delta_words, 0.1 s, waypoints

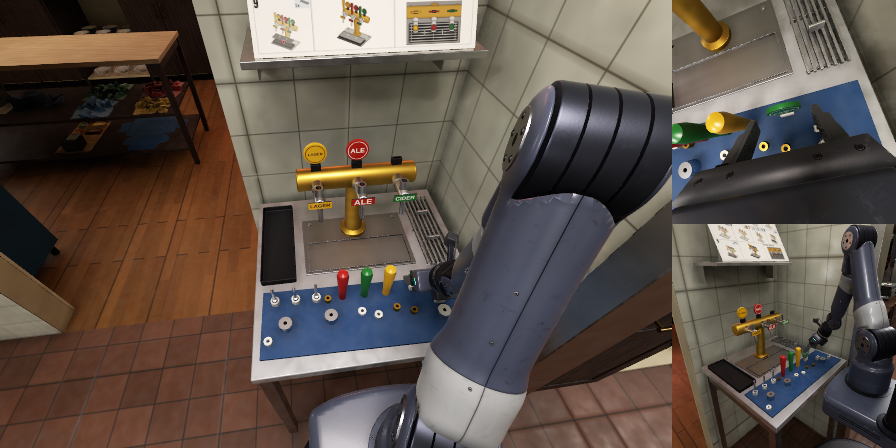R 220 656 419, -6 83 55, 99 0 12, 75. Base. Head -8 47. Camera 756, 0 74 68, 100 0 0

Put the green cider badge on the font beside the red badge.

R left 5 down 30 away 20 B500500500 E501500
